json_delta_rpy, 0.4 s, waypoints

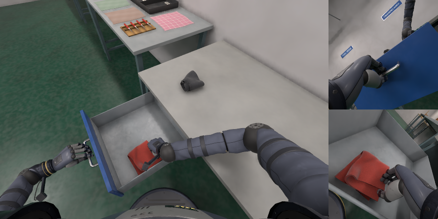R 380 49 617, -6 -4 -100, 80 59 -7, 25, tips 15 27 124, 21 67 125, 4 67 125, -13 68 122, -28 69 109. L 342 347 706, 40 -65 -64, -36 53 -77, 0, tips 15 -41 124, 23 -51 124, 5 -50 123, -13 -54 121, -27 -58 109. Base. Head 0 54. Camera 125 2 1370, 59 0 -81, 0 -100 0

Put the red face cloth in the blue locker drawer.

{"right": {"position": {"x": -2.5, "y": -0.9, "z": -7.2}, "rotation": {"roll": 0.3, "pitch": -0.8, "yaw": 0.0}, "thumb": {"thumb_x": 0.0, "thumb_y": 0.6, "thumb_z": -0.6}, "index": {"index_x": 0.0, "index_y": 0.7, "index_z": -0.4}, "middle": {"middle_x": 0.0, "middle_y": -0.5, "middle_z": -0.2}, "ring": {"ring_x": 0.0, "ring_y": -0.1, "ring_z": 0.0}, "little": {"little_x": 0.1, "little_y": -0.2, "little_z": 0.0}}, "left": {"position": {"x": -2.1, "y": 0.6, "z": 5.1}, "rotation": {"roll": -0.3, "pitch": -0.3, "yaw": -0.1}, "thumb": {"thumb_x": 6.4, "thumb_y": -37.0, "thumb_z": -21.0}, "index": {"index_x": -4.3, "index_y": 16.9, "index_z": -8.8}, "middle": {"middle_x": 0.1, "middle_y": 5.6, "middle_z": -3.5}, "ring": {"ring_x": 0.8, "ring_y": 4.6, "ring_z": -2.0}, "little": {"little_x": 0.0, "little_y": 1.2, "little_z": -0.2}}, "base": {"forward": -0.1, "left": 0.0, "turn_left": 0.0}, "head": {"pan": 0.0, "tilt": -0.1}}
